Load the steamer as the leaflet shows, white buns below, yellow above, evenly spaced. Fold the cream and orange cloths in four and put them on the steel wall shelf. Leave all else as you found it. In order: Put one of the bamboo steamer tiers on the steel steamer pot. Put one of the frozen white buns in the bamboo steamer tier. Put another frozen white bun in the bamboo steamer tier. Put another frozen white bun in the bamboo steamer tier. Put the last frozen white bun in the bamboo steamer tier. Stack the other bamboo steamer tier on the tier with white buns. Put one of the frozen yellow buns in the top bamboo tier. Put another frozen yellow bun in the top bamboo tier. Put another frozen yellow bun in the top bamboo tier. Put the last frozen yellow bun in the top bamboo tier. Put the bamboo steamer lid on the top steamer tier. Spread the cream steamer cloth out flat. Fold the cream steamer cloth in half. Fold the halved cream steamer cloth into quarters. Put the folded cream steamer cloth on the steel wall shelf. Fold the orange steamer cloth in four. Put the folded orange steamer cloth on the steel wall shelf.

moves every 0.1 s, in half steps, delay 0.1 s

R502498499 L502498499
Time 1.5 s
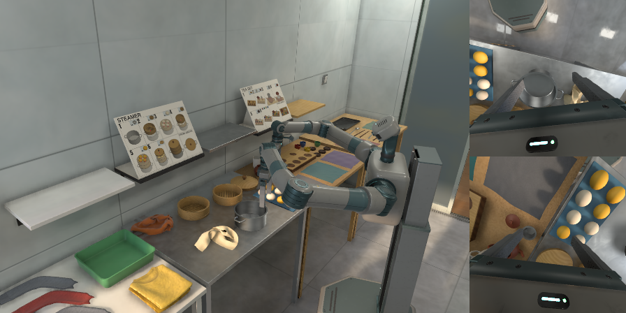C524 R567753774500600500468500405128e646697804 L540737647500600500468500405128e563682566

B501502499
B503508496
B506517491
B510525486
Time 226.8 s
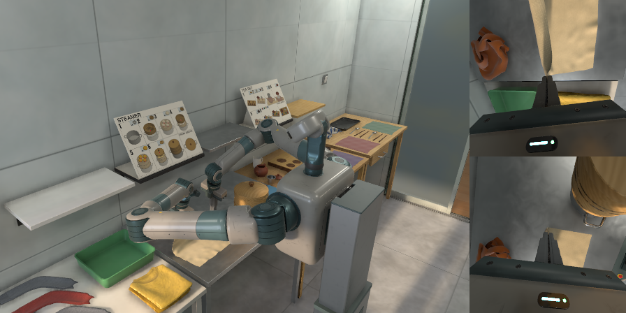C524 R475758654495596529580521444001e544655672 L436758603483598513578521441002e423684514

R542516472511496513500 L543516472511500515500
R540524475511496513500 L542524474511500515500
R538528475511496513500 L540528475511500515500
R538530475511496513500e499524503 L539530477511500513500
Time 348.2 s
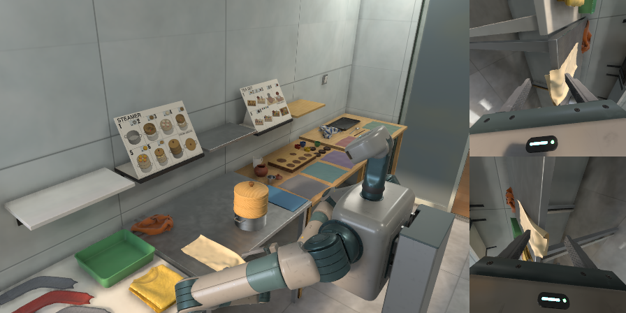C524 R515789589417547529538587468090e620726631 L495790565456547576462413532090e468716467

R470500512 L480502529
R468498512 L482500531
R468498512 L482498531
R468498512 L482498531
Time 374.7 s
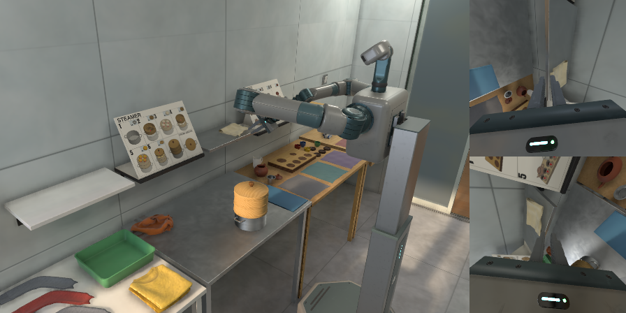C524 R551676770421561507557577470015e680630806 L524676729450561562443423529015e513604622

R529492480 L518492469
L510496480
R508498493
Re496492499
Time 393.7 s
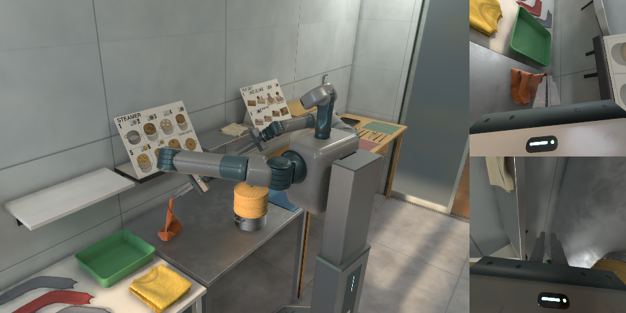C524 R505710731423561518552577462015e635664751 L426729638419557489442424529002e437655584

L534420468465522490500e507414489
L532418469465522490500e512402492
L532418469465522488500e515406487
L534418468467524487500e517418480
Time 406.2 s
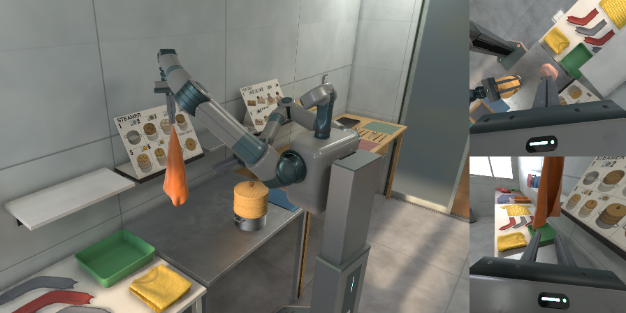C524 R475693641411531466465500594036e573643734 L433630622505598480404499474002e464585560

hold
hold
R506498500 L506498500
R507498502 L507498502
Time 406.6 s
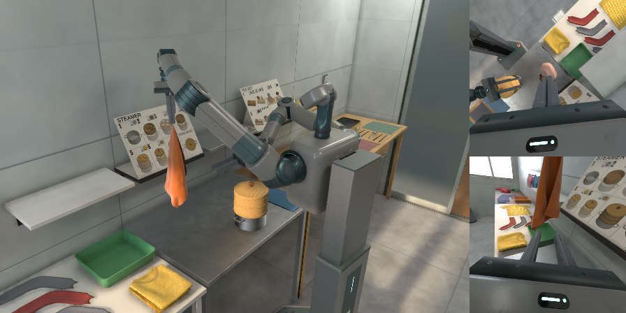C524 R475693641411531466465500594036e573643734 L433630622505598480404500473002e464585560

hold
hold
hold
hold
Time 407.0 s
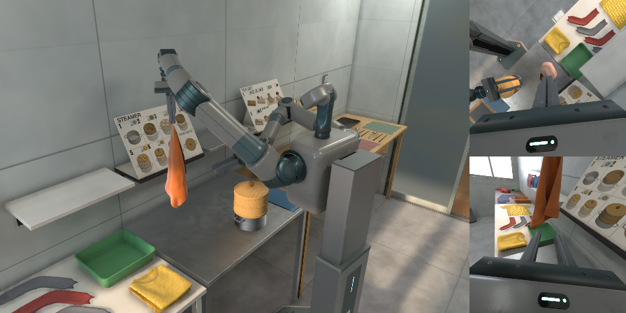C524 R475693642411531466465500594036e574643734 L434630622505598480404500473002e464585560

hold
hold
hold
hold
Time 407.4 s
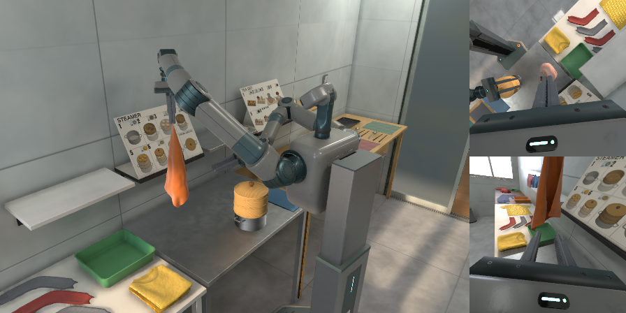C524 R475693642411531466465500594036e574643734 L433630622505598480404500473002e464585560

hold
hold
hold
hold
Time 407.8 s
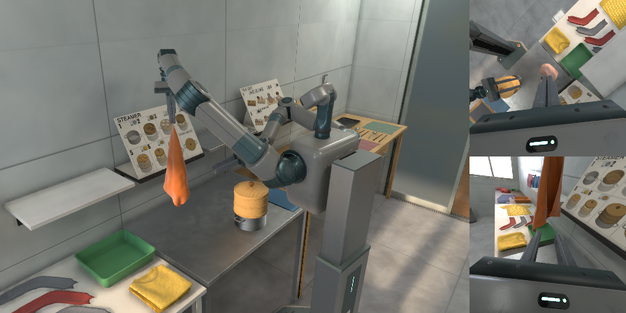C524 R475693642411531466465500594036e574643734 L433630622505598480404500473002e464585560

hold
hold
hold
hold
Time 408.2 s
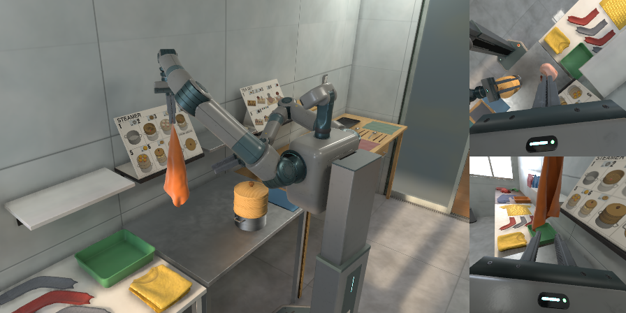C524 R475693642411531466465500594036e574643734 L433630622505598480404500473002e464585560

hold
hold
hold
hold
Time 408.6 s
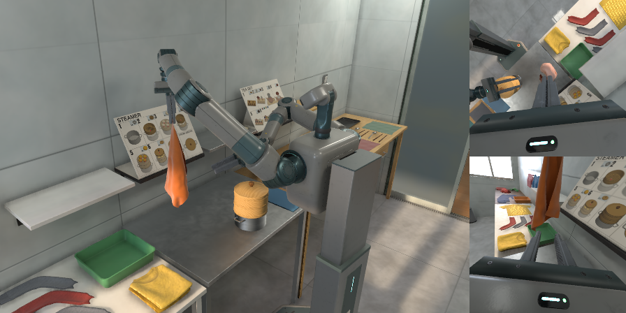C524 R475693642411531466465500594036e574643734 L433630622505598480404500473002e464585560

hold
hold
hold
hold
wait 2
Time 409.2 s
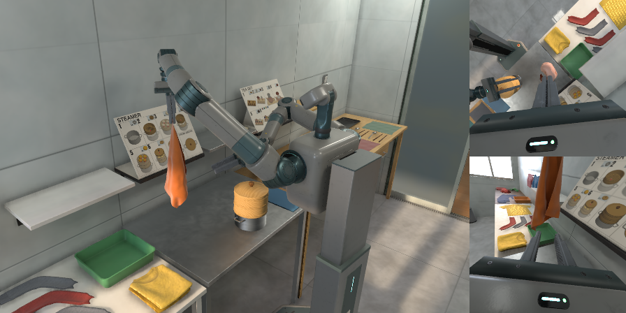C524 R475693642411531466465500594036e574643734 L433630622505598480404500473002e464585560

hold
hold
hold
hold
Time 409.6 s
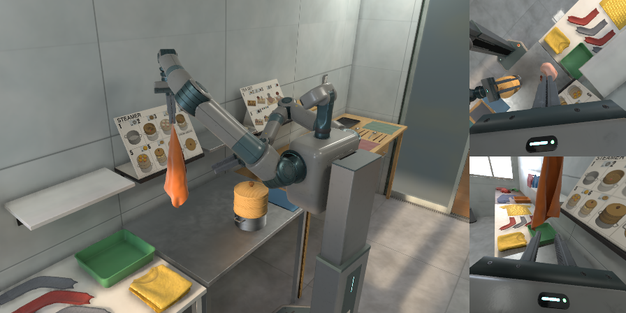C524 R475693642411531466465500594036e574643734 L433630622505598480404500473002e464585560

hold
hold
hold
hold
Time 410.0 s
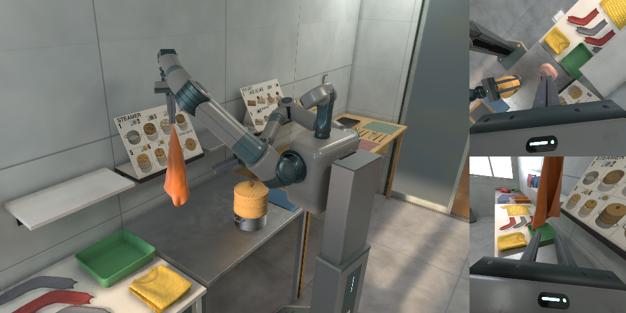C524 R475693642411531466465500594036e574643734 L433630622505598480404500473002e464585560

hold
R496494495501508502490
R490492488501516502500
R481488479500526500500
R474486477500532500500
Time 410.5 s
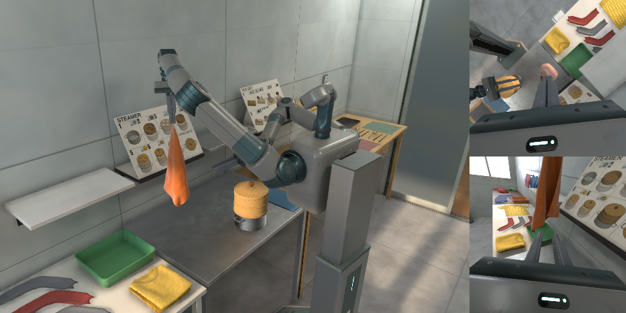C524 R474693641410530470468500595026e571643732 L434630623505598480404499473002e464585560

R471484474501536502500
R473484473501538502500
R473484475501540502500
R474484477501540502500e418492406
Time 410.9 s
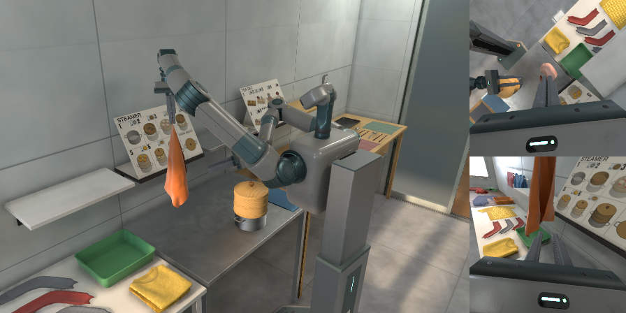C524 R468690636405530491491500600026e553643717 L433630622505598480404500473002e464585560

R474486479501538502500e424500405
R474488479501538502500e431504407 Le491508505
R471490480501536502500
R466494479501534502500
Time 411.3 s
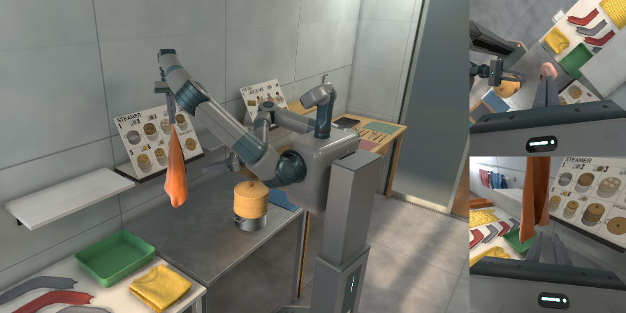C524 R464688633405530511511500599026e543642704 L434630622505598480404499473002e463585560

R459496482501530502500
R455500485501528502500
R455504489501524502500
R460506492501522504500
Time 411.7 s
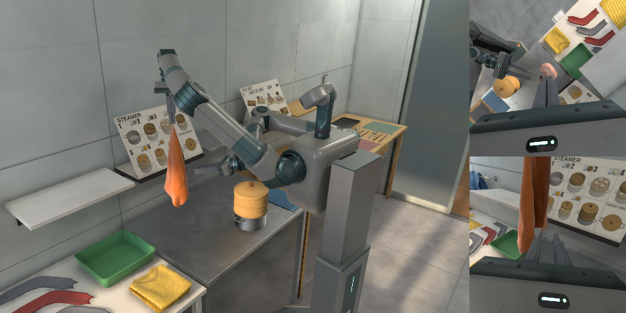C524 R456688630409529529530500595026e534645690 L433630622505598480404500473002e463586560

R467504494501516504500e479530454
R475502495501512502500e485542473
R487500498e494536487
R496500501500504500500 Le499502504
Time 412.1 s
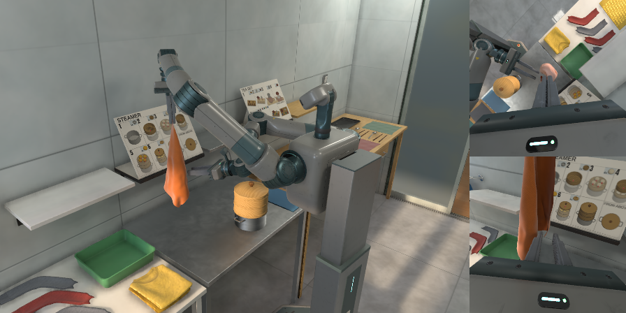C524 R448689628413528540541500591026e530651681 L433630622505598480404500473002e463585560

hold
hold
hold
hold
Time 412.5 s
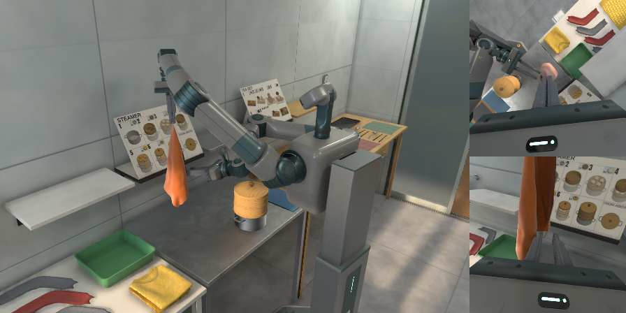C524 R448690628413528541542500591026e530651680 L434630623505598480404500474002e463585561

hold
hold
hold
hold
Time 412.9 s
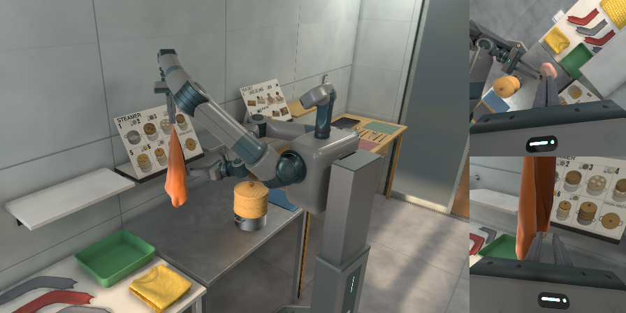C524 R448690628413528541542500591026e530651680 L433630622505598480404500473002e463586560

hold
R497496499e500514500
R491496499e499526503 Le497504503
R483498499e499542503
R475498502e499540503
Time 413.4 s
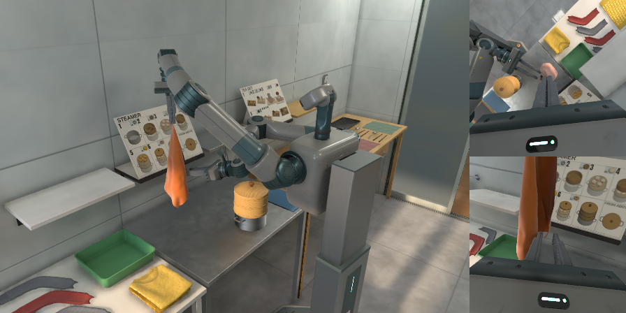C524 R447689628413528541542500591026e530653680 L433630622505598480404500474002e463586561

R475504506e501532502
R475504508e501520502
R480502509
R487502506
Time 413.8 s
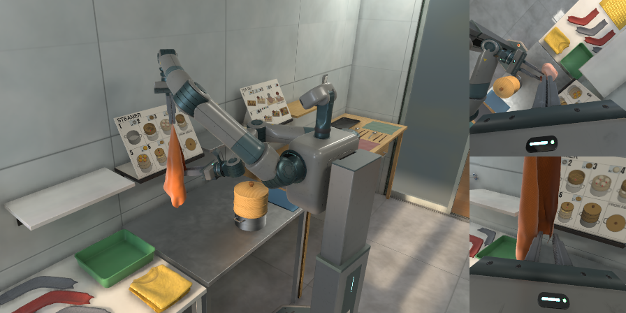C524 R442690629413528541542500591026e529658680 L433630622505598480404500473002e463586560

R495500504
hold
hold
hold
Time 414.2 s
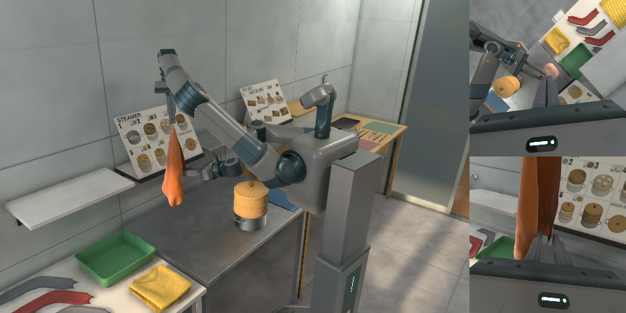C524 R440691630413528541542500591026e529659680 L433630622505598480404500473002e463586561

hold
hold
hold
hold
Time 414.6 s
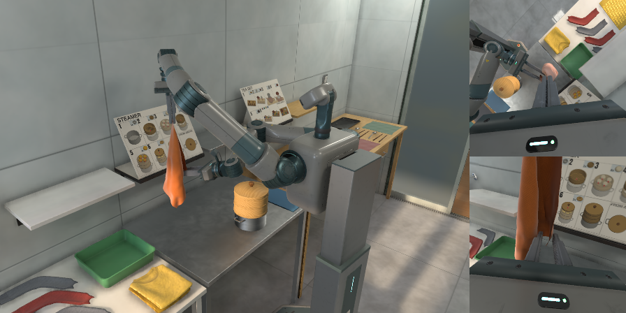C524 R440691630413528541542500591026e529659680 L433630622505598480404500473002e463586561

hold
hold
hold
hold
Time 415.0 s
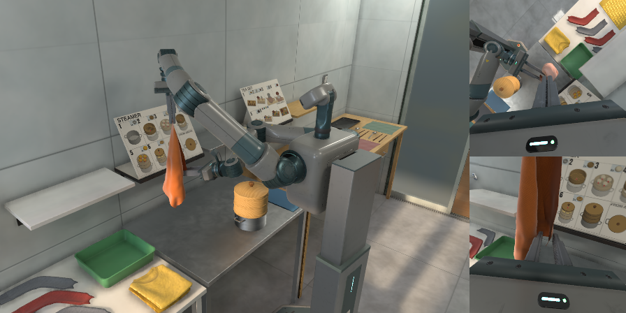C524 R440691630413528541542500591026e529659680 L433630622505598480404500473002e463586561

hold
hold
hold
hold
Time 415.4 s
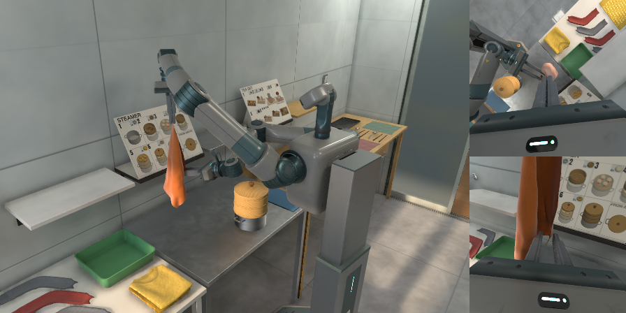C524 R440691630413528541542500591026e529659680 L433630622505598480404500473002e463586561

hold
hold
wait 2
R504498501500500500474
hold
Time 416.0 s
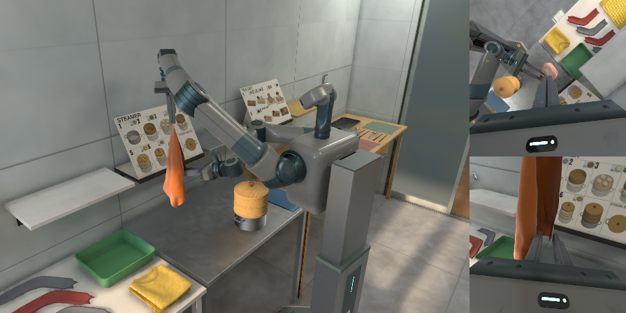C524 R440691630413528541542500591026e529659680 L433630622505598480404500473002e463586561

hold
hold
hold
hold
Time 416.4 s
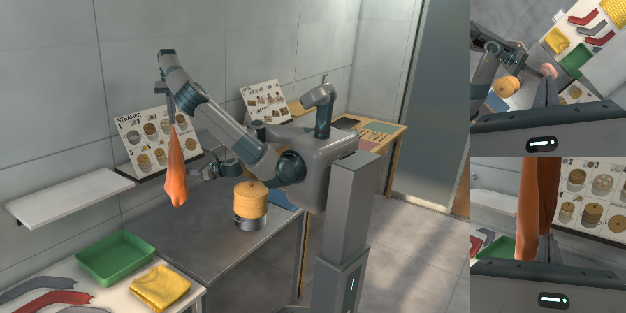C524 R440691630413528541542500591002e529659681 L433630622505598480404500473002e463586561

hold
hold
hold
hold
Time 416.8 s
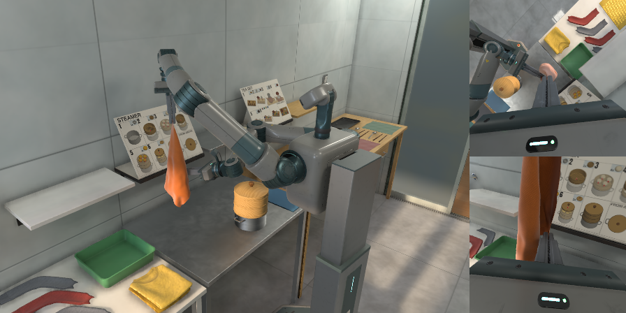C524 R440691630413528541542500591002e529659681 L433630622505598480404500473002e463586561

hold
hold
B499501499
B497506497
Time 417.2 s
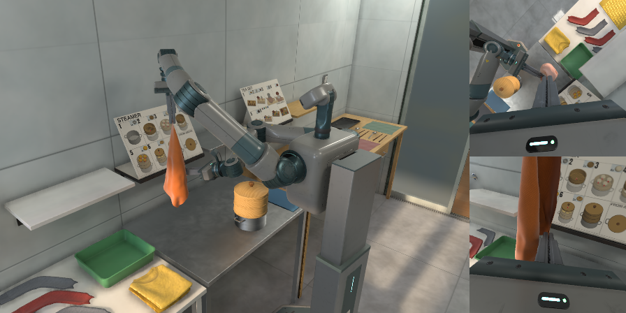C524 R440691630413528541542500591002e529659681 L433630622505598480404500473002e463586561

B493514495
R501498496 B488522491
B484529488
B481535485
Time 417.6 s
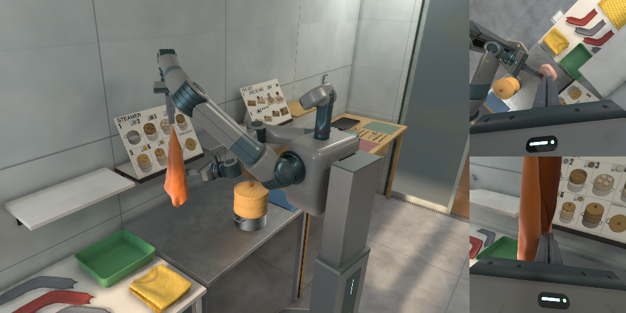C524 R439691626414528542544500590002e528659673 L432630619505598479403499476002e459586554

B478541483
B475547481
B473552478
B471555476
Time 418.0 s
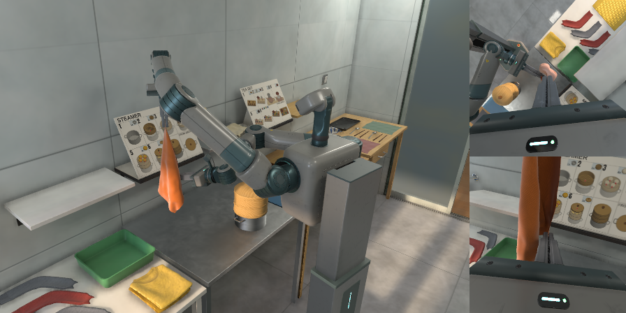C524 R434691616416528546548500588002e526659660 L427630609504598479402499480002e452586545

B469558476
B468561475
B468562474
B468562474
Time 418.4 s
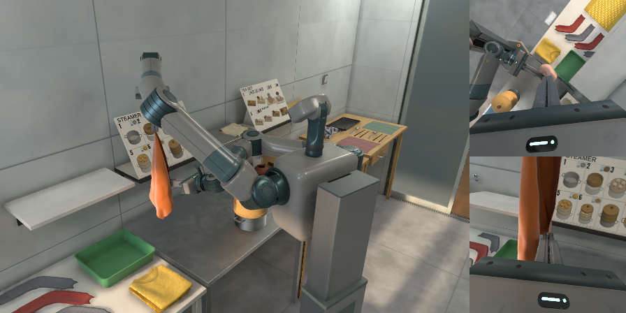C524 R425691600420528553555499583002e520659634 L418630593502598479401499488002e436586526

B468561475
B469559476
B470555477
B472552478
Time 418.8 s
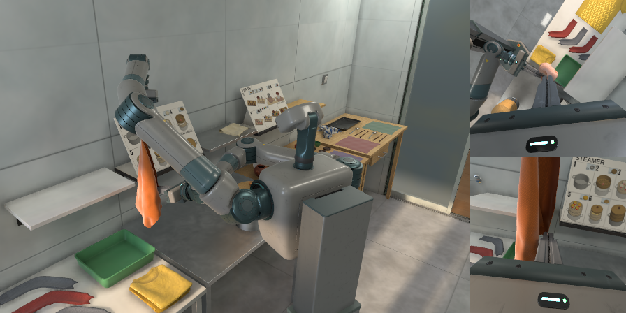C524 R417691587424528558560499580002e515659617 L409630581501598479400500495002e425586514

B475548480
B478542482
B481536485
B484529488
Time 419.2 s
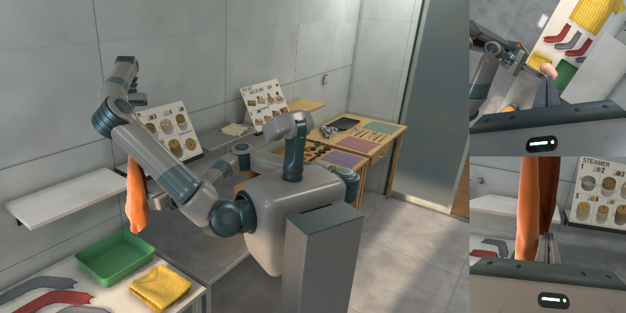C524 R409691575427528563565499576002e509659600 L400630570499598479400500501002e412586503

B488522491
B492514494
B496507497
hold
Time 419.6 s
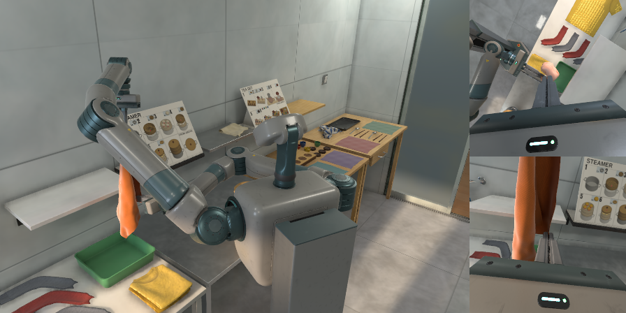C524 R405691570429528565567499574002e506659592 L396630565499598479400500504002e406586498

hold
hold
hold
hold
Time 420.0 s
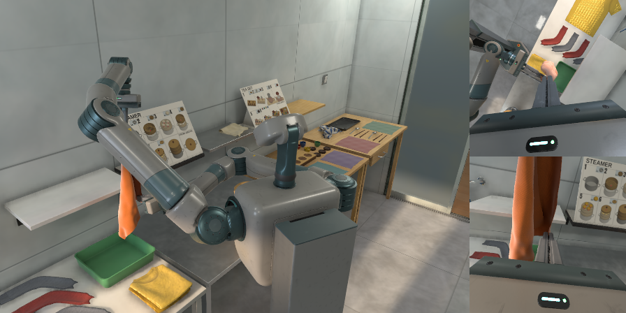C524 R405691571429528565568500574002e505659592 L397630566499598479400499504002e406586497

hold
hold
hold
hold
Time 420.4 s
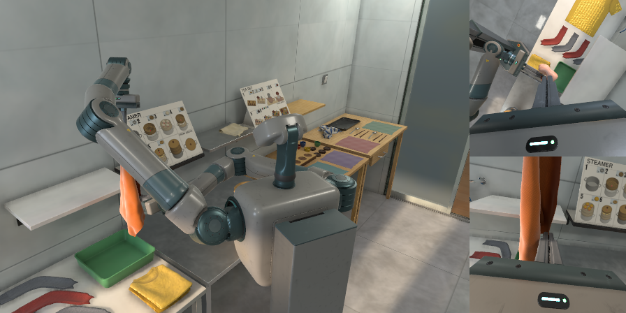C524 R404691570429528565568499574002e505659591 L396630565499598479400500504002e406586497

hold
hold
hold
R512500498497500497500 L507504502502506499500
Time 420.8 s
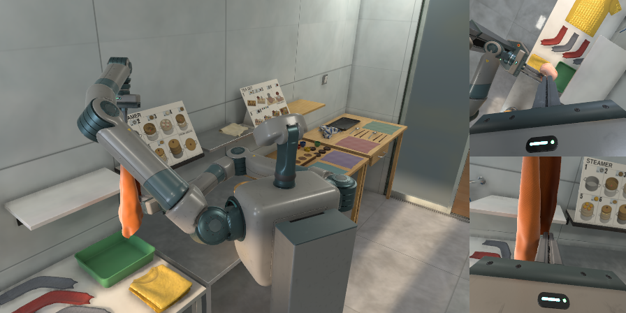C524 R405691570429528565568500574002e505659591 L396630565499598479400500504002e406586497

R523504499494500494500 L513510508501514497500
R537508499491500490500 L517520515503524495500
R546512498489500487500 L521524521504532492500
R549514497487500485500 L524530522503534491500
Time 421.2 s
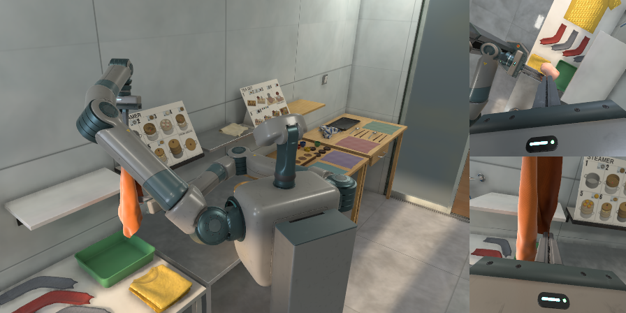C524 R407692570430532564567500574002e507659593 L397632566499598480401501511002e405587498

R551516496486500483500 L524530522503536491500
R551516496486500483500 L522532522503536491500e488518516
R551514496486500483500 L522530522506536492500
R553512496486500483500 L524532522506536492500
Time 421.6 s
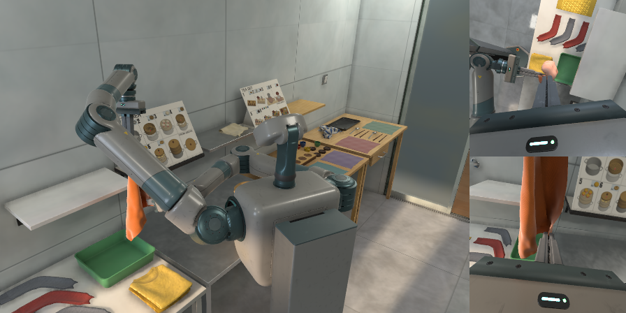C524 R417695569434545560567499575002e511660598 L401638571500598482406506535002e402590500

R553512496486500483500 L524532524506536492500
R553510494486500483500 L522534524503536491500
R553510494486500483500 L520536525503536491500
R553510494484500484500e519488519 L520536525503536491500
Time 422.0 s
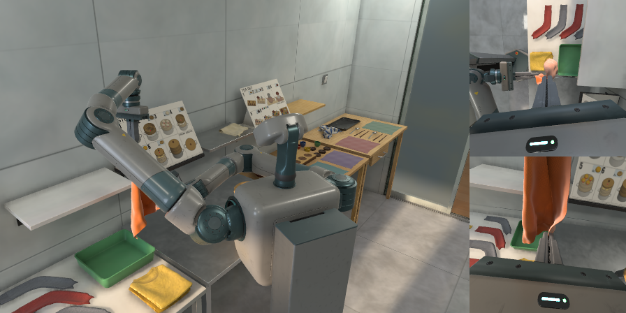C524 R426697569439556555566499575002e515660602 L404644575502599485417510554002e400594503

R552510492484500484500e521470521 L522536524506536492500e492522521
R553506494486500483500e523452520 L522536524506536492500e493520523
R554506491486500483500e523446520 L522538524506536492500e493522523
R555504493486500483500e524442517 L522538524504536492500
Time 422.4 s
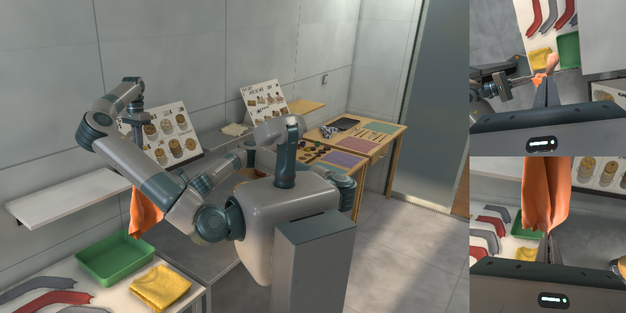C524 R433699568443565550566499575002e517656605 L407650580503599486429512570002e399597505

R555506493484500484500e526448517 L523540526503536491500
R553504494486500481500e528464521 L523540526503536491500
R553504494484500482500e524484517 L523544526505536490500
R551502494486500481500 L522544524506536492500
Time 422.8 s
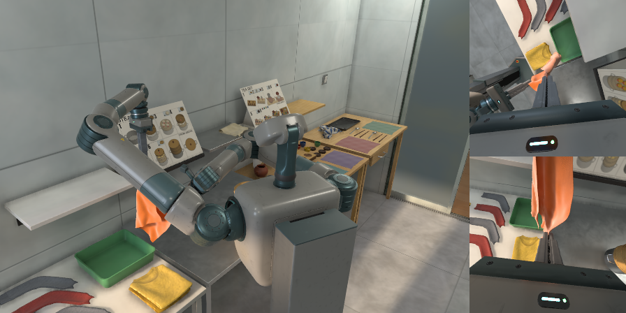C524 R443701567451576544566499575002e523646608 L411659585506599487449514585002e397602510

R550500493486500483500 L524544524506536492500
R550500493486498483500 L524544524506536492500
R551502494486498483500 L526544523504536492500
R549500497486500483500 L526544523504536492500
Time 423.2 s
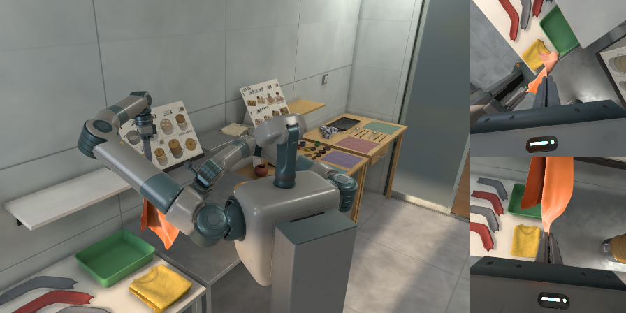C524 R450701566458583537565499576002e526646611 L414666589508599488467514594002e396606513

R549500497486500483500 L526544523503536491500
R547500496486500483500 L528544523505536490500e497530530
R547500496486500483500 L528546521505536490500e499528530
R545500496484500484500e529492518 L529546520506536492500
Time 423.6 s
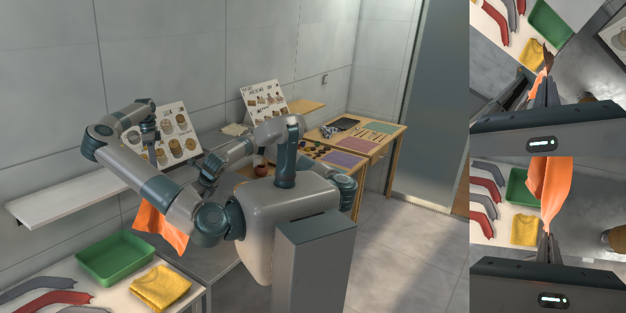C524 R459701565466589530565499576002e530646614 L418674593511599488489513599002e395611517

R546500498484500484500e533474517 L529546518504536492500
R544500501486500483500e533474517 L531546519504536492500
R544500499486500483500 L531546519504536492500
R544500499486500483500 L531546519506536492500
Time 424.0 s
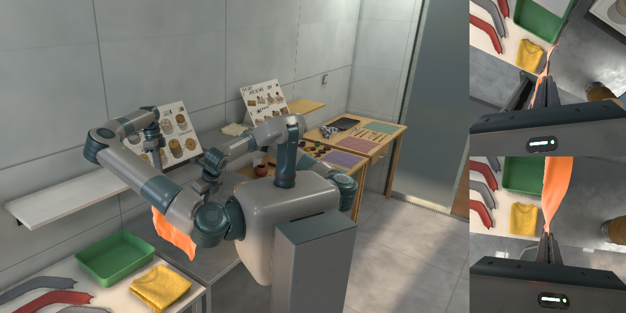C524 R467702565477595521564499577002e536643617 L423684597513598488515510598002e395617523

R542500499484500484500 L531544518505536490500
R542502501486500483500 L533542517505536490500
R540502502486500483500 L533544517503534491500
R540502502486498483500 L535542516504534492500
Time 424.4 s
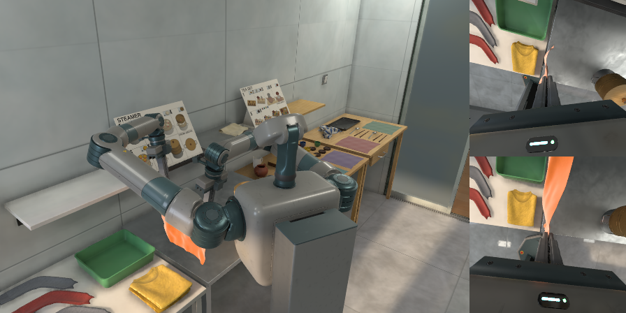C524 R474702565486598512564500577002e540644620 L428692601516598487536506593002e395623528

R540502502486498483500 L534542514504534492500e509532535
R539502503487500485500 L531538513504534492500e510526532
R534502502488500487500 L529534512504530492500
R528502502491500490500 L524528509505524494500
